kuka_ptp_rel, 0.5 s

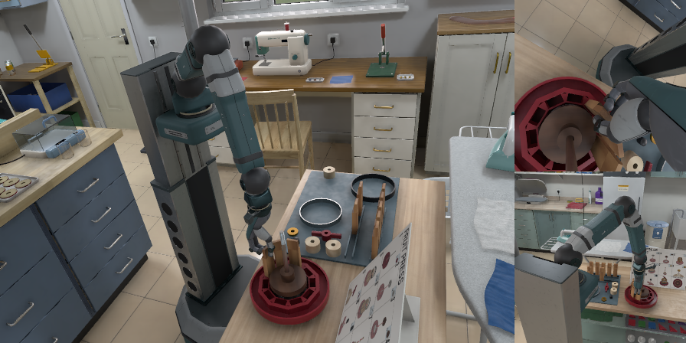R joints 27 55 104 21 152, 505 -224 918, 60 1 -80, -80 -2 -60, 0, tips 17 55 117, 22 67 92, 4 70 99. Torso joints 821. Base. Camera 1039 -834 1699, -57 63 -53, 79 59 -14

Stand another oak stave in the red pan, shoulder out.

PTP_REL {A1 0.00, A2 -0.04, A3 0.07, A4 -0.04, A5 0.00}
GRIP(18.0)
SET_thumb({thumb_x -0.1, thumb_y -32.4, thumb_z 15.3})
SET_middle({middle_x -0.2, middle_y 2.2, middle_z -0.7})
